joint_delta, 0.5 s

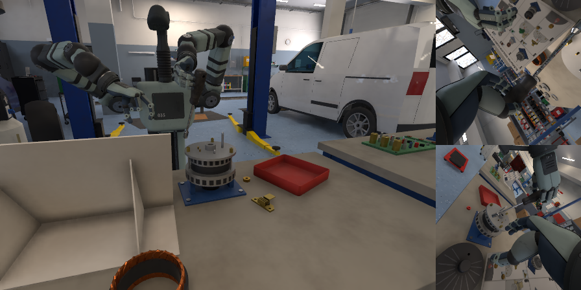R joints 147 48 49 107 25 -35 -72, 483 -125 243, 9 19 -98, 41 89 21, 57, tips 13 5 105, 20 75 106, 5 74 106, -8 34 55. L joints 158 11 54 106 44 9 -80, 556 35 341, 80 43 -42, -46 89 5, 26, tips 12 -18 105, 17 -57 105, 4 -57 105, -11 -56 102. Torso joints 620. Base. Camera 1184 -107 384, -90 30 -33, 31 95 1

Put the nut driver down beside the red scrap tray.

R500500500500500500500499i500500500m500500500r500500499 L482414499377626360645485t502466486i500519493m500509497r500504499 B500500500
